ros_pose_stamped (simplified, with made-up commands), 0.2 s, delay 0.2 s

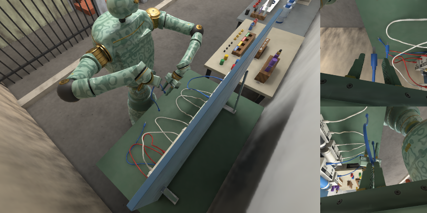R 385 -140 1227, -12 47 -87, -97 -26 0, 5. L 358 -33 1015, -21 -67 -71, 95 -31 1, 40. Base. Camera 767 -500 1859, -36 36 -86, 77 64 -6
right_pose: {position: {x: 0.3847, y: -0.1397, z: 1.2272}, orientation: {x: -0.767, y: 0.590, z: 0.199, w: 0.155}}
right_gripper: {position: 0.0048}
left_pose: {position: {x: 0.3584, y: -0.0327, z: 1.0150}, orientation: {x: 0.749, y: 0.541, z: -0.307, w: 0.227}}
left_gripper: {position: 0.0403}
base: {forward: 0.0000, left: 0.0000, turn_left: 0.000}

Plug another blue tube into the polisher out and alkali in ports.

right_pose: {position: {x: 0.3847, y: -0.1396, z: 1.2273}, orientation: {x: -0.767, y: 0.590, z: 0.200, w: 0.155}}
right_gripper: {position: 0.0000}
left_pose: {position: {x: 0.3606, y: -0.0299, z: 1.0184}, orientation: {x: 0.746, y: 0.538, z: -0.316, w: 0.234}}
base: {forward: 0.0000, left: 0.0002, turn_left: 0.000}
